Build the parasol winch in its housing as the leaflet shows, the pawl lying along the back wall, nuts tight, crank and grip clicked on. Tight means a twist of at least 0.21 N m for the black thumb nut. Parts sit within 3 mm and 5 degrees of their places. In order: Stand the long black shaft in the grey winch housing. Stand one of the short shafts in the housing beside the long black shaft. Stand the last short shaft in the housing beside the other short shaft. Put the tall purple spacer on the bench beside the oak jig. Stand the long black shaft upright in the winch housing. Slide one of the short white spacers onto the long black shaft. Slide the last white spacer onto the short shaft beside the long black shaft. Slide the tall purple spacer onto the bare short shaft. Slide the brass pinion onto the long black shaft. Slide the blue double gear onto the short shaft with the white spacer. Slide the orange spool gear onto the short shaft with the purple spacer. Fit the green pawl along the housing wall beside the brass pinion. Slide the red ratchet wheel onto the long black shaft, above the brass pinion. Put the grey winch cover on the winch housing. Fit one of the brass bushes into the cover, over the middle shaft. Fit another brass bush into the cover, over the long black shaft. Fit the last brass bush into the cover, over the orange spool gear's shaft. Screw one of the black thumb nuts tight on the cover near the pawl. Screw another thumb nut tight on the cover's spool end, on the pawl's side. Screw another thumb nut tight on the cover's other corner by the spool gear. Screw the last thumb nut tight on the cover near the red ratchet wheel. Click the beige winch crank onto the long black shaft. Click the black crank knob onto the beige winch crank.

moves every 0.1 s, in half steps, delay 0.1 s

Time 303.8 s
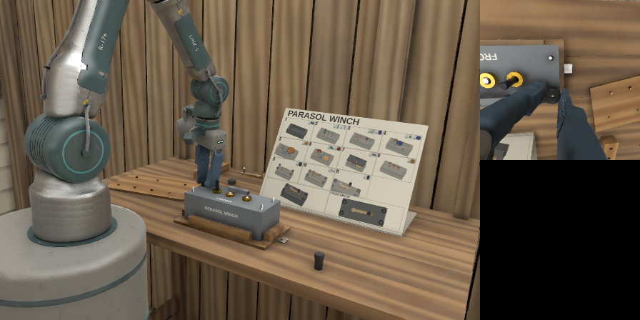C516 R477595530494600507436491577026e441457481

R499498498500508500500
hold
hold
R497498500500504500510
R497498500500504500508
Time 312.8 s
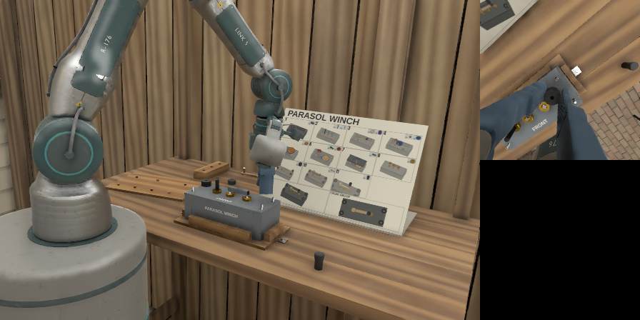C516 R518589498500600500507500400026e454459471

R524512501
R522514502502498499500
R514514502
R503514500
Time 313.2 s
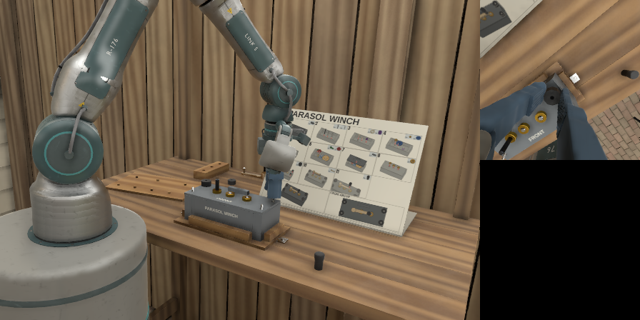C516 R523592499500600500508500400026e459461472

R497514500
R497516500
R498510501
hold
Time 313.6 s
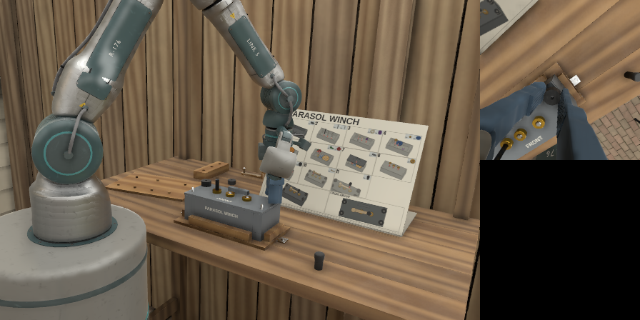C516 R523595499500600500508500400026e462462473

hold
R494502499500528500505
R490502500500558500500
R488502502500584500500
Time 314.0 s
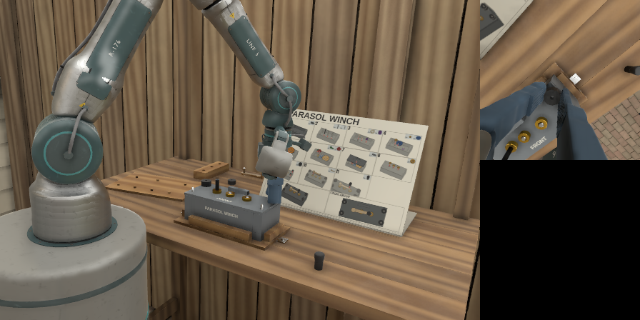C516 R523595499500600500494500400026e462462473

R487502506500604500500
R486502508501614502500
R488502510503616500500
R490502513503616500500
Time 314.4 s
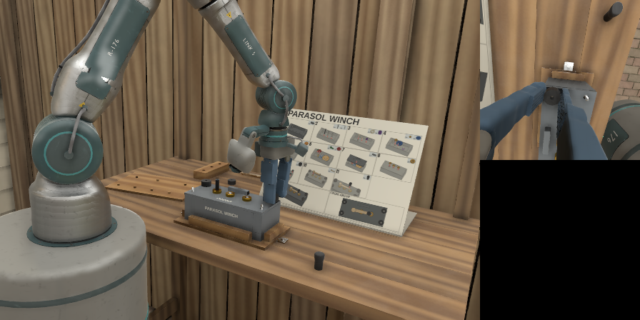C516 R521595499500600500426500432026e460462473

R493502513503616500500
R496502514503616500500
R498502514503616500500
R501502514503616500500
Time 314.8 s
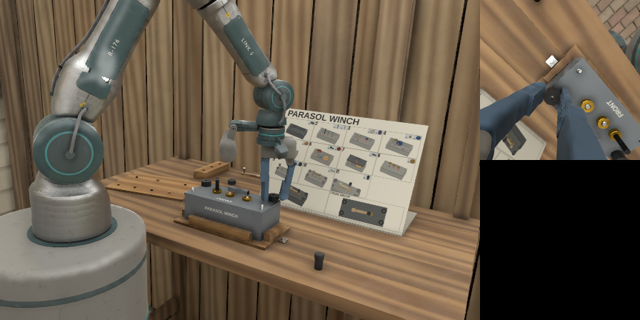C516 R520595502500600499401500513026e460462474

R504502515503616500500
R507502512503616500500
R509502511503616497500
R511502507503618497500
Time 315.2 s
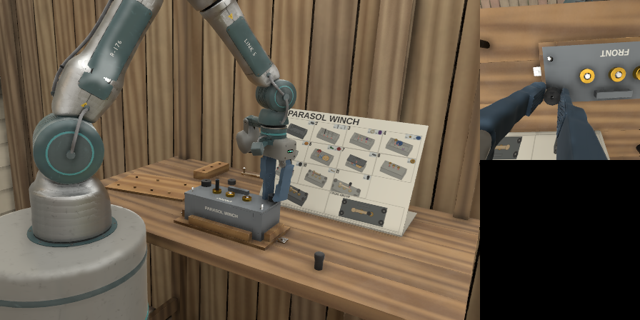C516 R521595504499600499446500584026e461462476

R512502506502618499500
R513502503502616499500
R512502498502616499500
R511502494502616499500
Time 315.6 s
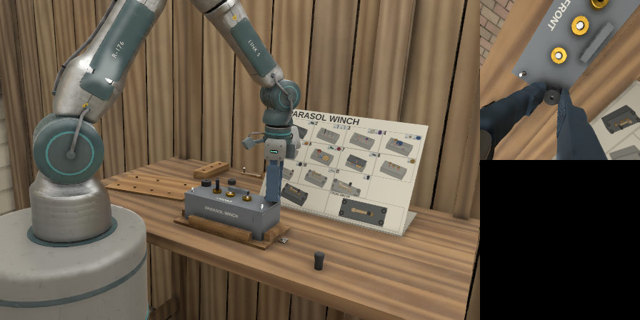C516 R524595505499600500529501596026e463463476

R509502492502616499500
R507500489502616499500
R506500488502616499500
R502502486500616500500
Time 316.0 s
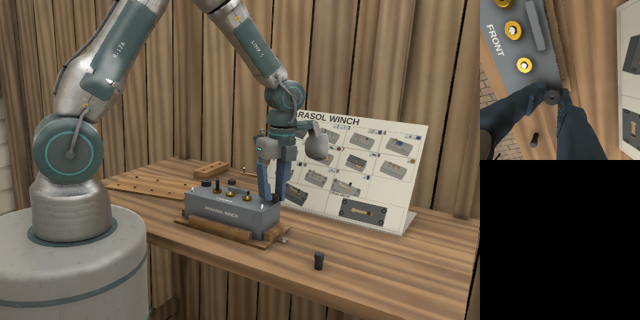C516 R526595503499600500592500540026e464464476

R499502486500618500500
R496502485500618500500
R494500487500612500500
R491500489498594501500
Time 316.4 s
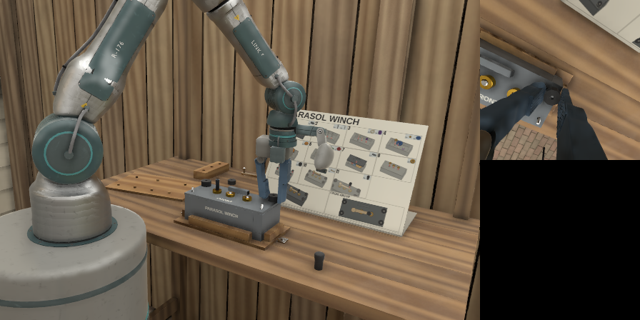C516 R526595501500600501590500455026e464463474

R491500492498572501500
R493500495500540500500
hold
hold
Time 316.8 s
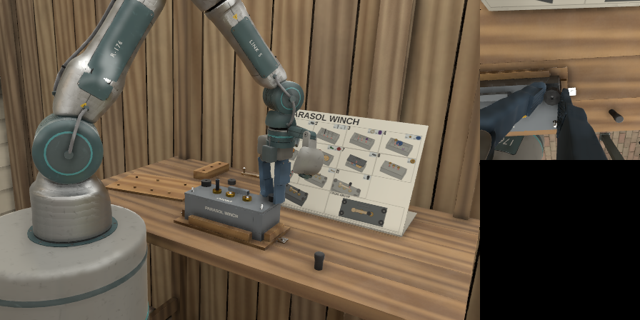C516 R525595500500600500563500422026e463463474

R497500500500500500510
hold
hold
hold
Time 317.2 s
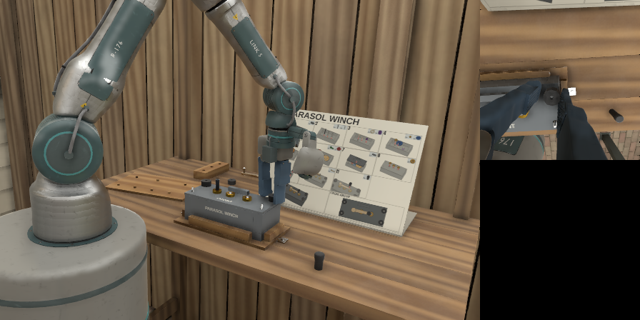C516 R525596499500600500563500422036e463463474

R497498500500496500500
R502496499499474498500
R507496499497448497500
R507496505496418495500
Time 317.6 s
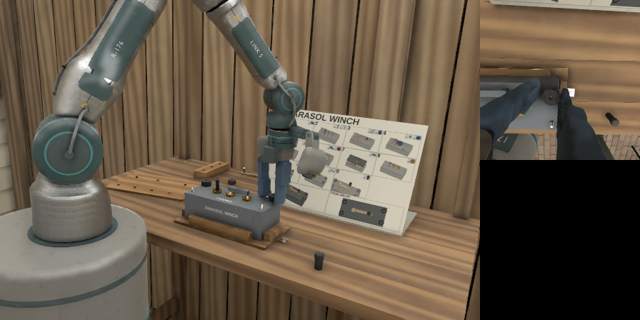C516 R526596499501600500573499431036e463463474

R504496512496396495500
R503496516498386494500
R498496517501386494500
R495496517501386494500
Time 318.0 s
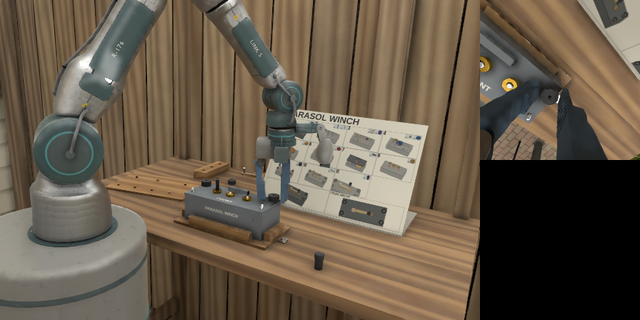C516 R527595502504600500600496502036e463463475

R491496515502386496500
R488496514502386496500
R486496511505386496500
R483496508503384497500
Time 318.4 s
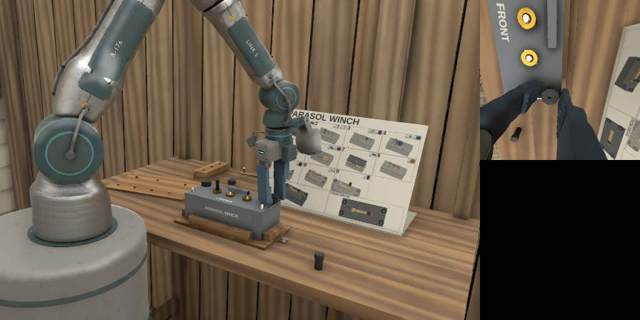C516 R526595505505600506564493577036e462463475

R483498504502384499500
R481498502500386500500
R480498498500386500500
R481498495500386500500
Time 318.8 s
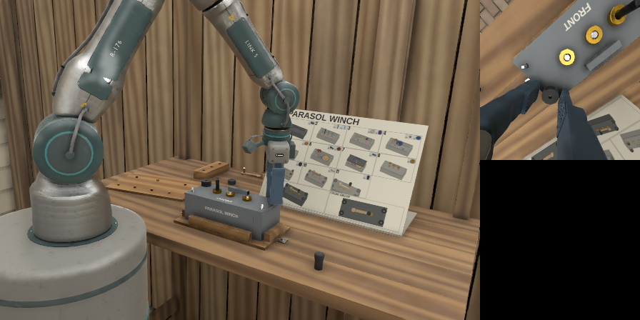C516 R522595506499600509483491598036e462462474

R482498491500386500500
R486498488500384500500
R487498484498384501500
R490498485497386500500
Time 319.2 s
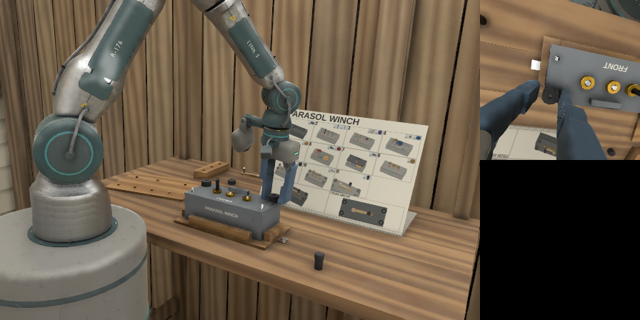C516 R519595504493600505414491551036e462463474

R495498484499386498500
R498498481500386500500
R501498482500386500500
R505498483499386498500
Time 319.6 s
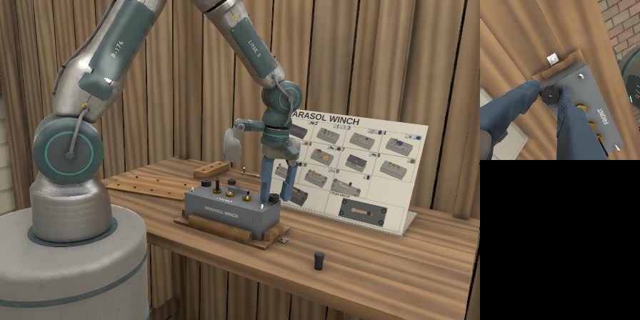C516 R519595500492600498406491468036e463463475

R507496487499386498500
R511496491499386498500
R513498494499390498500
R512498498499406498500
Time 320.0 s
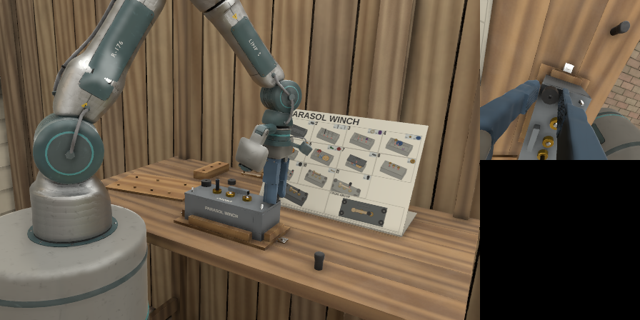C516 R521595498496600493463492407036e462463475

R508498501499430498486
R503498503499462498500
hold
hold
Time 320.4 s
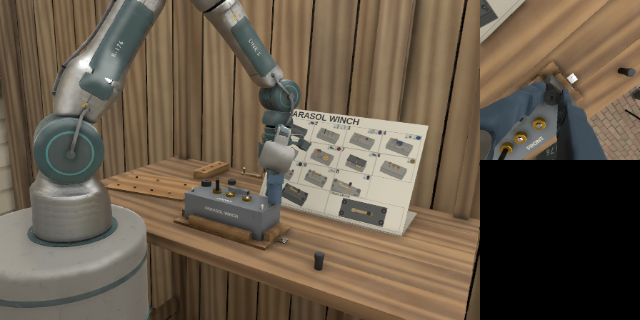C516 R523595498500600491506491401026e462463475

R496498501500506500500
R493498501500526500495
R491498502500552500500
R487498503500582500500
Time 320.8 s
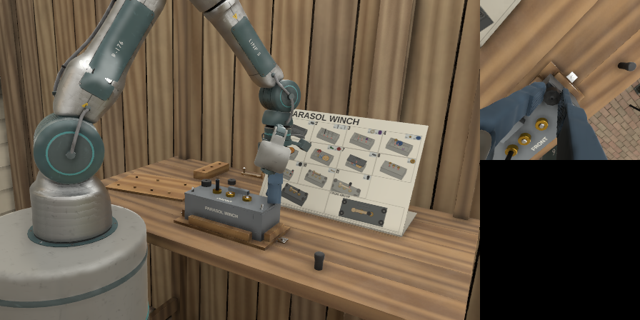C516 R523595498499600491492491401026e462463476

R485498507502602499500
R486498508501610502500
R488498510501612502500
R489498512501612502500
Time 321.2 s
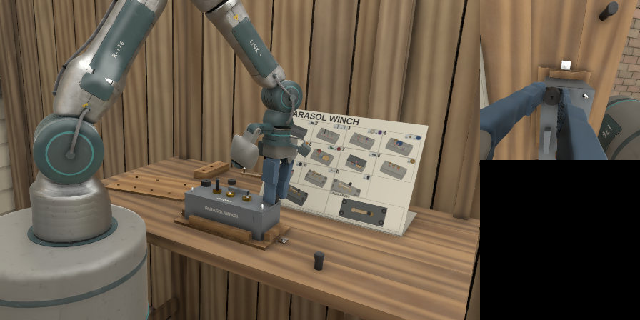C516 R521595499493600494426491433026e463463475

R493498513501612502500
R496498514501612502500
R498498514500612500500
R501498514502612499500
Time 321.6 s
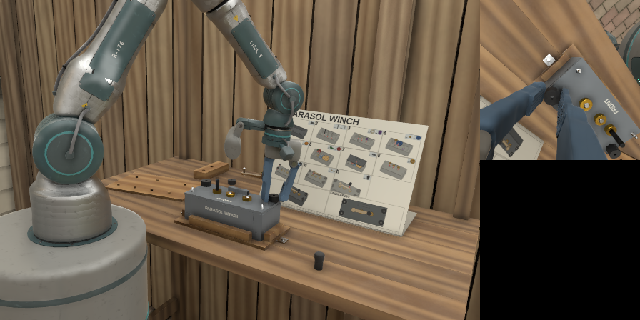C516 R520595502491600501401491511026e463463475

R504498515503612500500
R506498511503610500500
R509496508503610500500
R511496507503612500500
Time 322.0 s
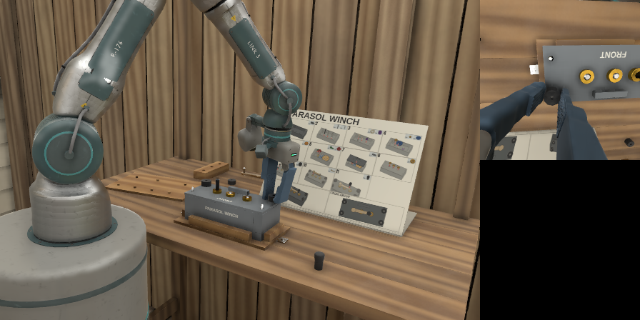C516 R521595505495600507442492581026e463463474

R511496504502612499500
R511498501502610499500
R512496498502610499500
R511496494502612499500
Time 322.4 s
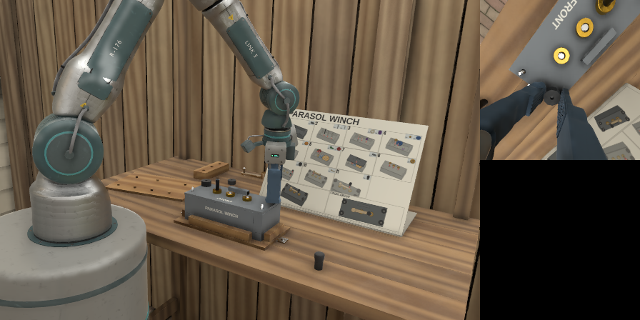C516 R524595505502600508522492597026e462462474

R509496492502612499500
R507496489502612499500
R506496488502612499500
R502498486500612500500
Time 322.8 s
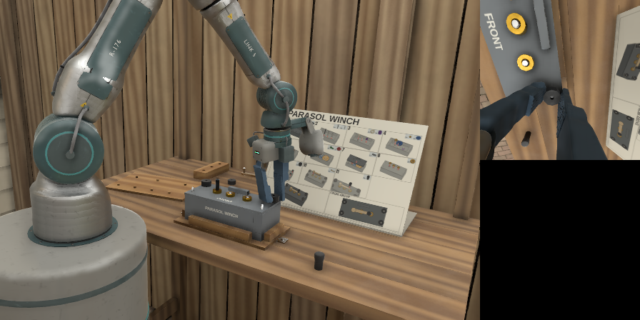C516 R526595504507600504587491548026e461462474

R499498486500612500500
R496498485500612500500
R494498487500608500500
R492498491500590500500
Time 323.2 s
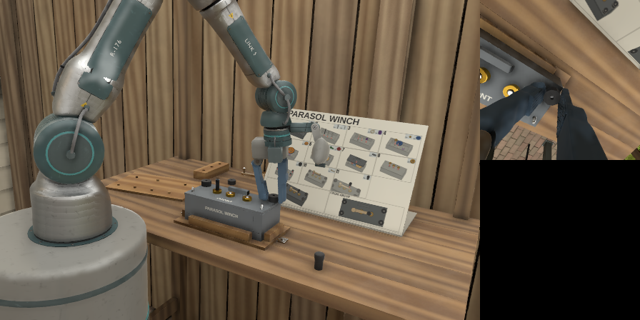C516 R526595501508600497594491467026e461462475

R492498493500568500500
R495498497500538500500
hold
hold
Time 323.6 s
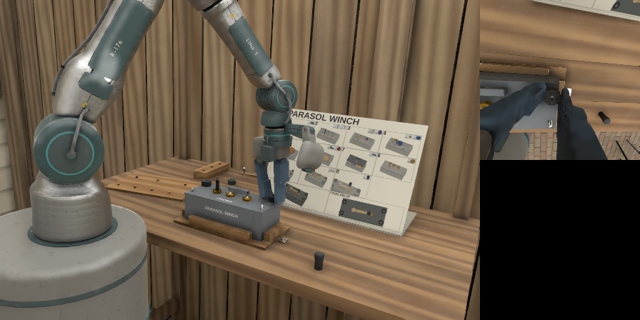C516 R526595499507600494573491432026e461462475

R497496500500500500510
hold
hold
hold
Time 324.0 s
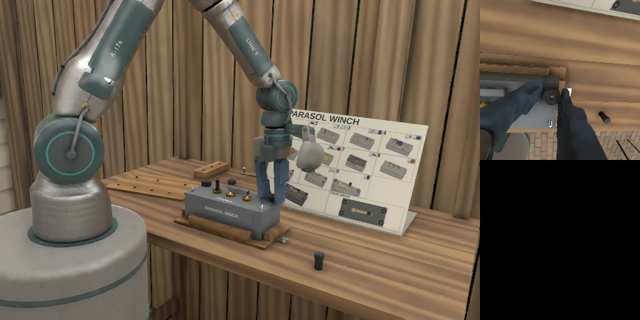C516 R526595499506600494573491432036e461462475

R497498500500496500500
R501498502500474500500
R505496503500446500500
R506496508500416500500
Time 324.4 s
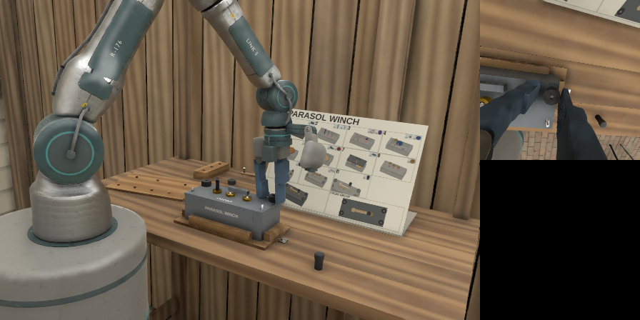C516 R526595500507600495581491442036e461462475

R503496513500396500500
R500496516502388499500
R497496518502386499500
R493498516499384498500
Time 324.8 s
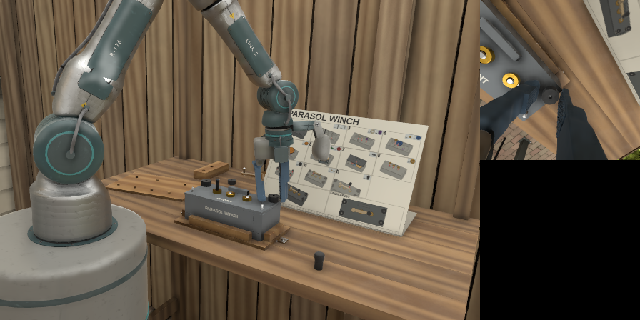C516 R527595503508600502598492515036e461462474

R490498516499384498500
R487498513500386500500
R483496508501386502500
R481498505501384502500
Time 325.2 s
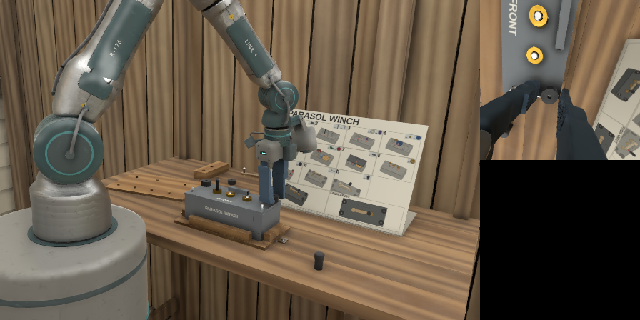C516 R525595506505600507552492585036e461462474

R481498502502384499500
R482498499502386499500
R481496495500386500500
R481496492500384500500
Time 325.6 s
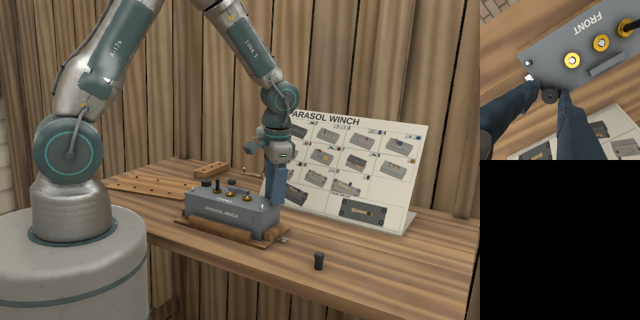C516 R522595506498600509469491595036e462462474

R484498490500384500500
R487498487499386498500
R490498485499386498500
R493498482498386501500
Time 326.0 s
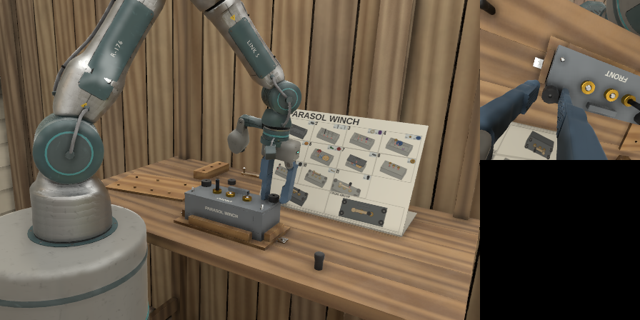C516 R519595504493600504408492538036e462463474

R498498481498386501500
R501498482499386498500
R503498485499384498500
R507498487499384498500
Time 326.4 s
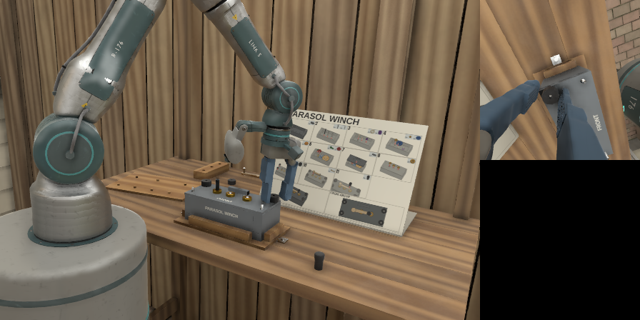C516 R519595500492600497412492454036e463463475

R511498488499386498500
R511496491499386498500
R512496496499390498500
R511498501499408498500
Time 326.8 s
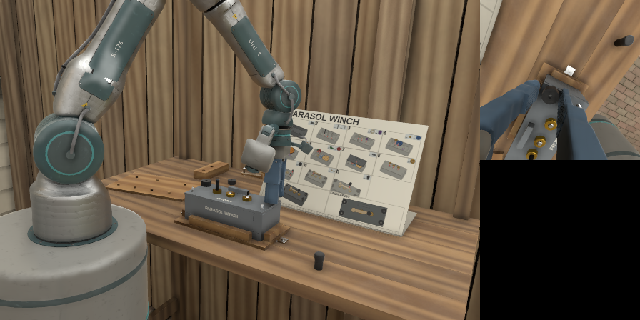C516 R522595498498600492478492403036e462463475

R508498504499430498486
R503498503499462498500
hold
R497496500500500500500
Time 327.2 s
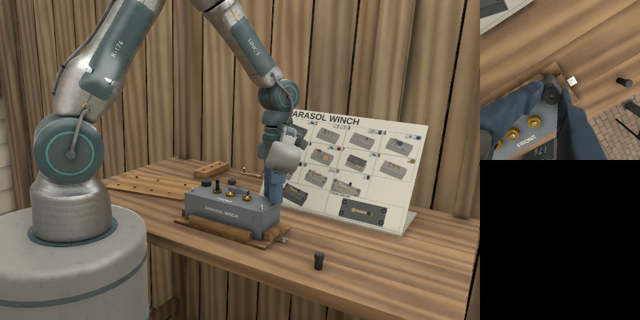C516 R524595498502600491520491402026e462463475

hold
hold
R497496500502504499495
R494496499502526499500
R490496500500554500500
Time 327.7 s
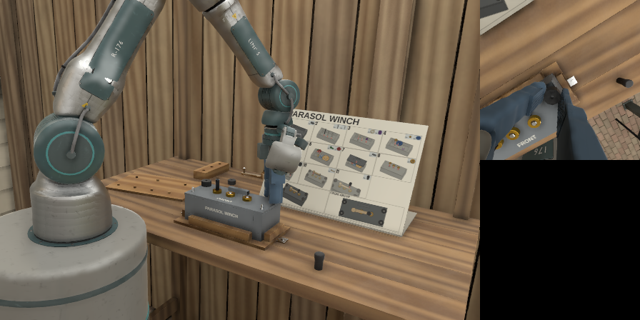C516 R524595498501600491519491402026e462463475

R487496503500584500500
R485496504501604502500
R485496507501612502500
R486496508501614502500
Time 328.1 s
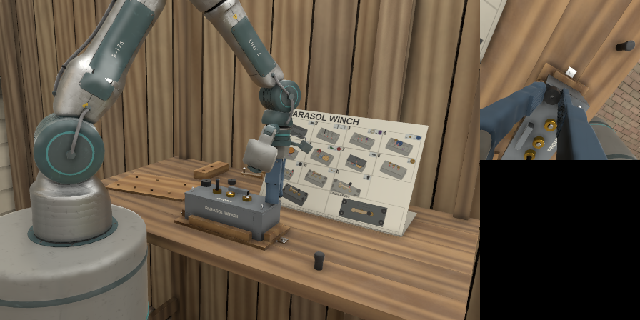C516 R522595499497600492462491408026e462463475

R489496512501614502500
R492496512500614500500
R493496513500614500500
R496496514503614500500
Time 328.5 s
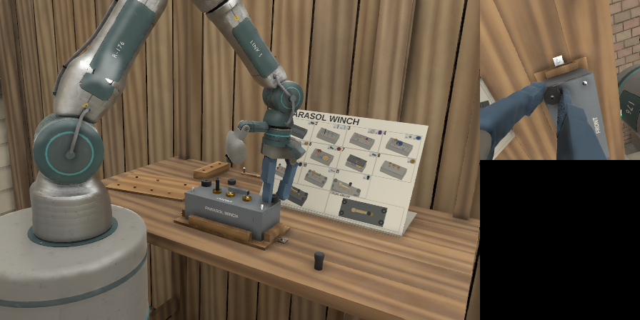C516 R520595501492600497406491468026e463463475

R500496513503614500500
R503496513501614502500
R504496512500614500500
R508496509502614499500
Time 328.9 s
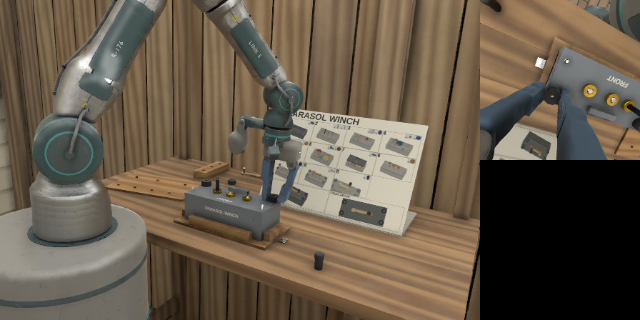C516 R520595504492600504415491551026e463463474

R509496508502614499500
R511496504502616499500
R511496501503616500500
R512496498503614500500
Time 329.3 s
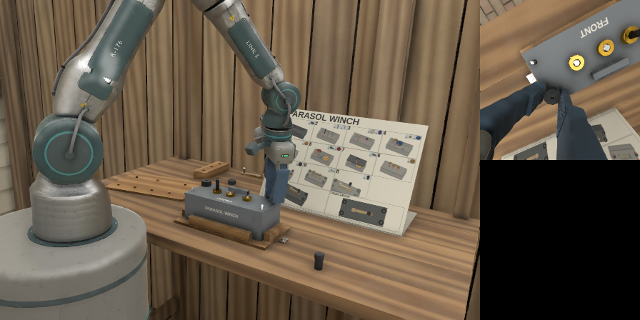C516 R523595505498600508484492598026e462463474

R510496497500614500500
R509496492500614500500
R508496491500614500500
R506496488500614500500
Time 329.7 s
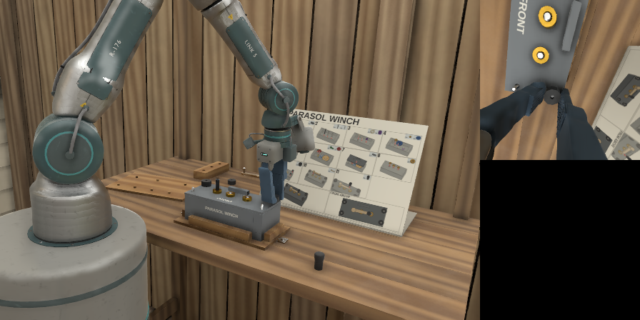C516 R525595505505600507564492576026e461462474

R503496487500614500500
R500496487500616500500
R497496487500616500500
R494496487500612500500
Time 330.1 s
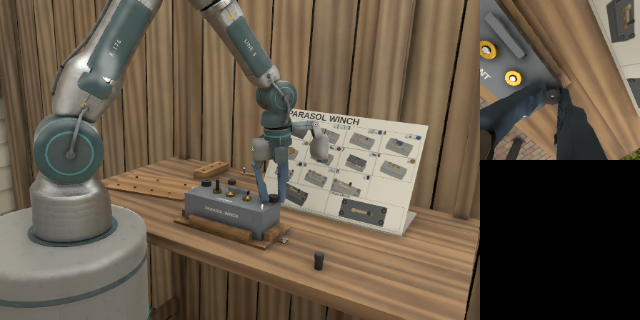C516 R527595502508600500600492501026e461462474

R492496491500592500500
R492496493500568500500
R495496497500538500500
R496496498500514500500
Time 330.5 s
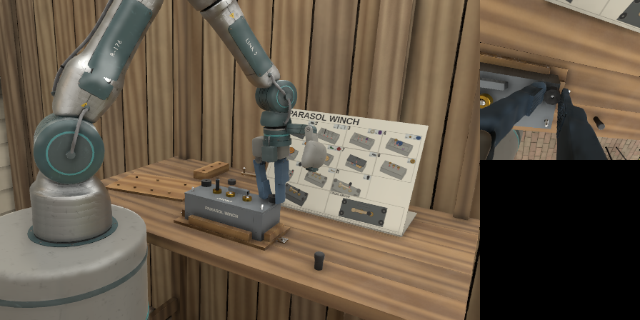C516 R526595500507600495577491437026e461462475

hold
hold
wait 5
R497496500500500500510
hold
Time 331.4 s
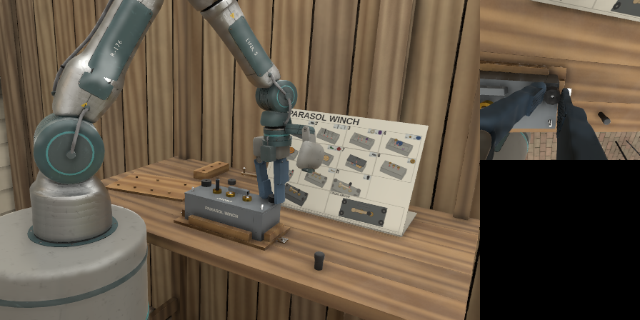C516 R526595499507600494573491433026e461462475

hold
R496496501
R498496501500486500500
R504496502500460500500
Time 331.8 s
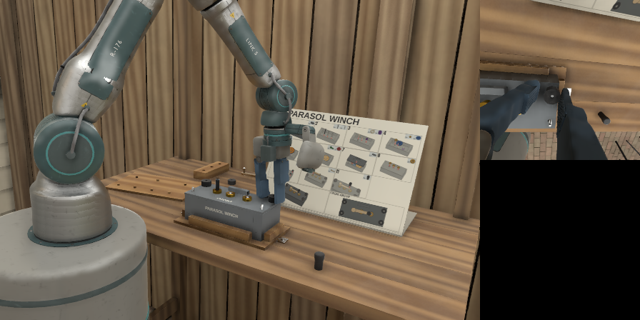C516 R526595499507600494573491433036e461462475

R507496505500432500500
R506498511500406500500
R503498516500390500500
R498496517502384499500
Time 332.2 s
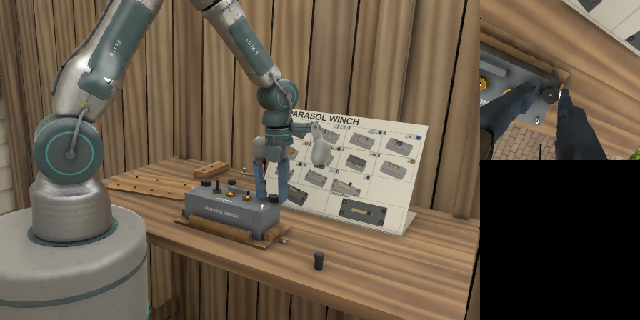C516 R527595501508600498596492474036e461462475

R493496516500384497500
R490496516500386497500
R488498514500386500500
R486498511500386500500
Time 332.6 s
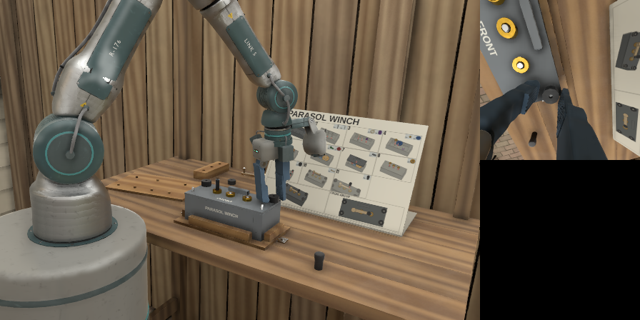C516 R526595504507600505582491556036e461462474

R482498507500384500500
R480498503500384500500
R480498501500386500500
R480498498500386500500
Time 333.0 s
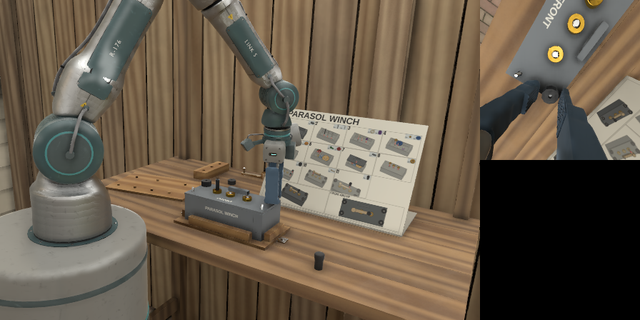C516 R523595506501600508510492599036e461462474

R482496494500386500500
R484498490500386500500
R487498487500384500500
R489498486500384500500
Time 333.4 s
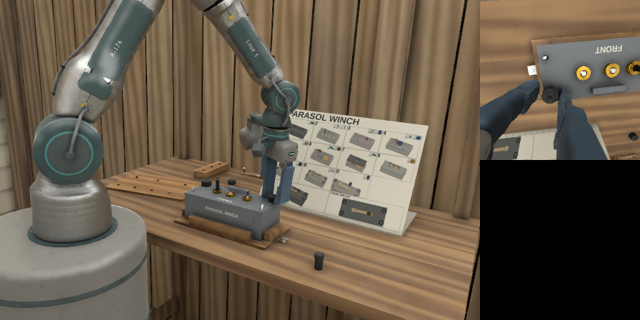C516 R520595505494600507432491572036e462463474

R492496483498386501500
R493498482497386500500
R499498483499386498500
R502498483499386498500
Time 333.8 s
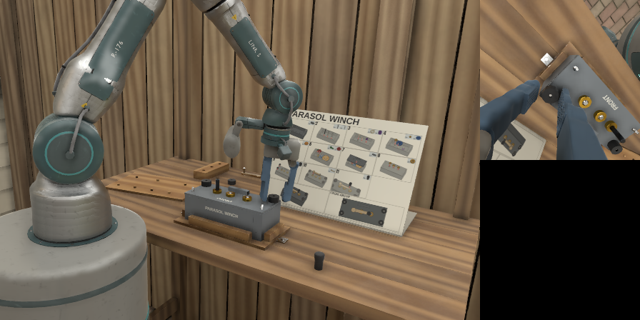C516 R519595502491600500401491495036e463463475

R506496485499386498500
R508498488499386498500
R512498490499386498500
R512498493497386500500
